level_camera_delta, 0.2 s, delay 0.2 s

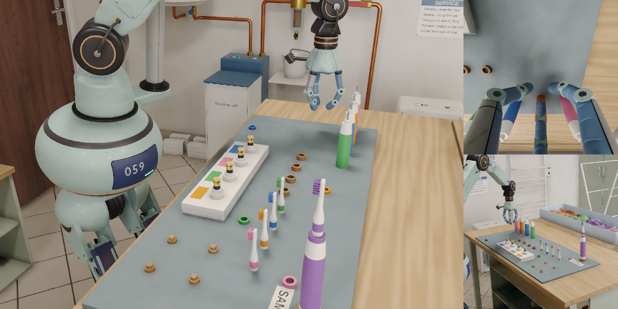R 236 375 1097, 0 100 0, 77 0 64, 30, tips 0 -23 147, 19 11 146, -20 12 146. Base. Camera 486, 0 43 90, 100 0 0

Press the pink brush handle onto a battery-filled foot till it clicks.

R569449527500500500514t500494499i506503500m494503500 B500500500
